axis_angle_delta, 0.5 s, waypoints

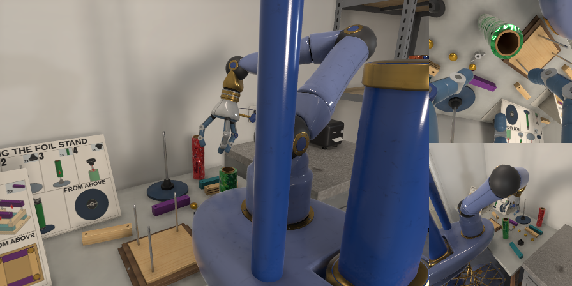R 367 -54 259, -3 34 -94, -12 93 34, 79, tips 0 -48 147, 41 24 146, -41 24 147. Base. Camera -317 429 538, 78 -54 -30, -57 -82 -1

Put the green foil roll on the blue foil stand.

position: -5.1 -0.6 -1.1; rotation: 0.04 0.14 0.99 7.9; gripper: 8.0; thumb: 0.0 0.0 0.0; index: 0.0 0.0 0.0; middle: 0.0 0.0 0.0
base: 0.0 0.0 0.0
